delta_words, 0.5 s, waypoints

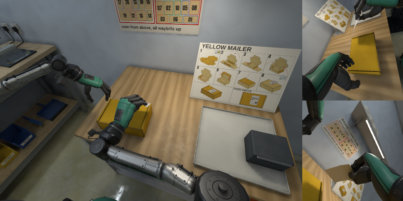R -87 416 375, 56 48 67, 4 -83 56, 0, tips 15 40 123, 21 52 125, 4 50 125, -12 46 121, -28 49 109. L -299 469 465, -9 99 -11, -96 -12 -24, 55, tips 15 -12 124, 21 -82 125, 4 -82 125, -12 -83 122, -28 -85 109. Base. Camera 1392, -7 73 68, 100 9 0

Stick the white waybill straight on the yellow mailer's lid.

R left 67 down 4 away 27 ccw 2 tipright 1 open 1t501507498i500495498m500496498r500500500l500501500 L right 0 open 1t500500500i500500500m500500500r500500500l500500500 B500500500
